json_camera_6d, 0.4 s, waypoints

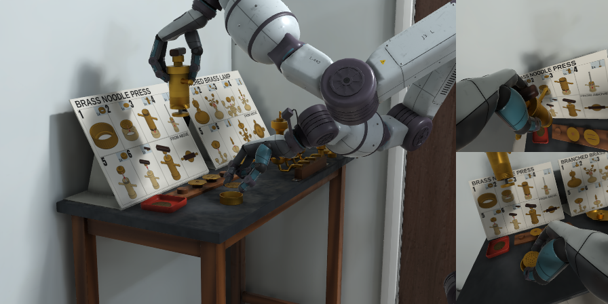R 23 79 1622, -56 80 -21, -56 -18 81, 26, tips 22 29 153, 22 96 154, 9 56 79. L -130 -199 1629, 0 98 22, 100 1 -6, 43, tips 21 -22 153, 30 -86 155, 6 -85 154. Camera 480, 0 -98 -22
{"right": {"position": [0.023, 0.079, 1.622], "rotation": [-0.616, -0.568, -0.545, -0.555, -0.178, 0.812], "gripper": 0.026, "thumb": [0.022, 0.029, 0.153], "index": [0.022, 0.096, 0.154], "middle": [0.009, 0.056, 0.079]}, "left": {"position": [-0.130, -0.199, 1.629], "rotation": [0.061, -0.221, 0.973, 0.998, 0.012, -0.060], "gripper": 0.043, "thumb": [0.021, -0.022, 0.153], "index": [0.030, -0.086, 0.155], "middle": [0.006, -0.085, 0.154]}}

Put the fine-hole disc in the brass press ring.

{"right": {"position": [0.016, 0.089, 1.618], "rotation": [-0.619, -0.567, -0.544, -0.548, -0.184, 0.816], "gripper": 0.011, "thumb": [0.022, 0.037, 0.151], "index": [0.023, 0.088, 0.153], "middle": [0.009, 0.056, 0.079]}, "left": {"position": [-0.128, -0.202, 1.628], "rotation": [0.062, -0.220, 0.973, 0.998, 0.017, -0.060], "gripper": 0.028, "thumb": [0.024, -0.050, 0.147], "index": [0.029, -0.067, 0.150], "middle": [0.007, -0.072, 0.149]}}
